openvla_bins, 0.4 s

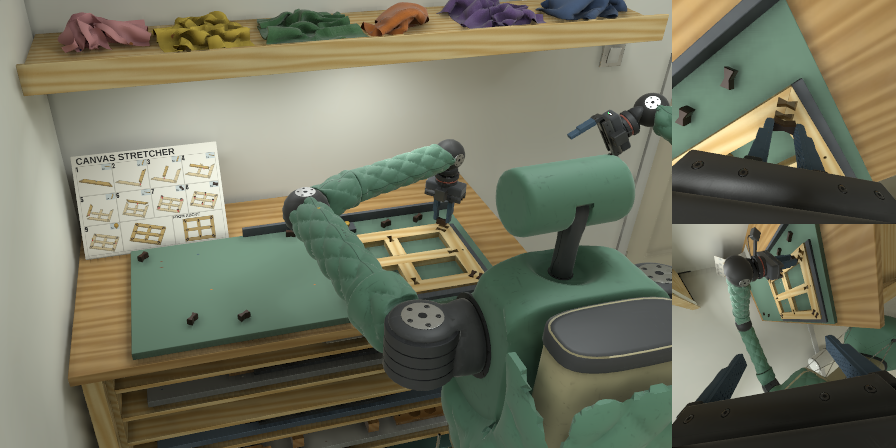R 648 -190 1776, -85 52 12, 50 71 49, 110. L 319 -22 2010, -1 84 55, 86 28 -42, 29. Base. Camera 1168, 0 -84 -55

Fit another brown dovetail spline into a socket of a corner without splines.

128 128 128 128 128 128 255 128 136 134 128 126 127 41 128 128 128
